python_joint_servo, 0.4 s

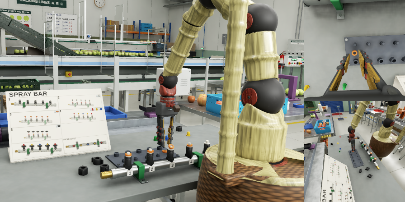R joints -3 12 39 98 0 31 3, 525 24 911, -1 0 -100, 1 100 0, 31. Torso joints 265. Base. Camera -601 763 1337, 85 -50 -18, -50 -87 4
arm.servo_j([-0.047, 0.201, 0.686, 1.716, -0.001, 0.539, 0.055])
arm.gripper.move(0.031)
torso.move(0.265)
base.move(0.000, 0.000, 0.000)

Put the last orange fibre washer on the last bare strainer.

arm.servo_j([-0.047, 0.203, 0.689, 1.716, -0.001, 0.530, 0.055])
